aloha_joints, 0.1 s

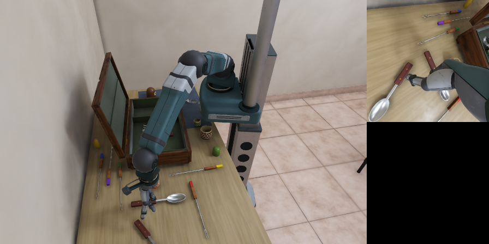R joints -66 60 66 59 120, 297 587 66, -38 42 -82, 45 -69 -57, 0, tips 65 35 115, 21 43 118, 5 40 64. Torso joints 699. Base. Camera 163 1047 842, 6 -78 -63, -100 -7 0
[-1.153, 1.048, 1.147, 1.030, 2.092, 0.00, 0.065, 0.035, 0.115, 0.021, 0.043, 0.118, 0.005, 0.040, 0.064, 0.699, 0.000, 0.000, 0.000]

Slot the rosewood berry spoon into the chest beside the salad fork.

[-1.159, 1.147, 1.004, 1.075, 2.090, 0.00, 0.066, 0.033, 0.115, 0.021, 0.043, 0.118, 0.005, 0.040, 0.063, 0.699, 0.000, 0.000, 0.000]
